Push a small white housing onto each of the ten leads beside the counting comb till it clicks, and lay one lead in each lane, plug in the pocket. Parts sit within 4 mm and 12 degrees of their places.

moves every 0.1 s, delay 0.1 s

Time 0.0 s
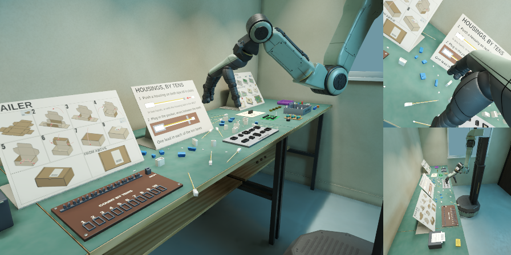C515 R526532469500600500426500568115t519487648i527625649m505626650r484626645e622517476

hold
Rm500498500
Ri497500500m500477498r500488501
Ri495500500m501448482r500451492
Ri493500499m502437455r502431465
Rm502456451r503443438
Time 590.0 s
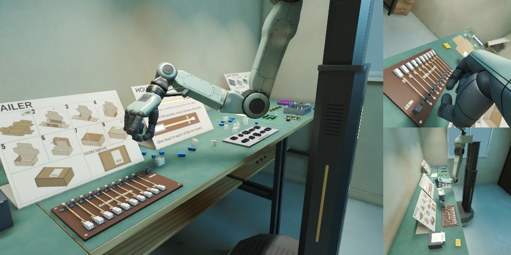C515 R459560445486598487452482414001t522542629i524572630m508553589r486548580e558538482

hold
hold
hold
hold
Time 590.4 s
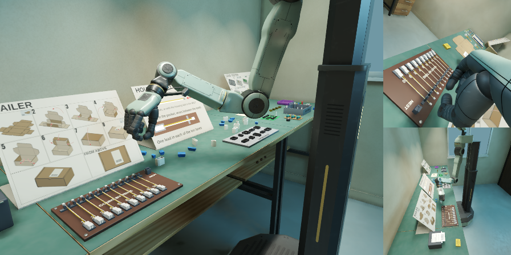C515 R459560445486598487452482414001t522542629i524572630m508553589r486548580e558538482

hold
hold
hold
hold
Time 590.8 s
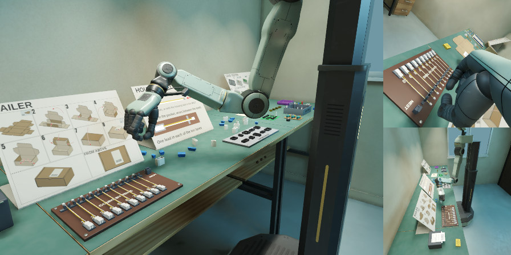C515 R459560445486598487452482414001t522542629i524572630m508553589r486548580e558538482

done
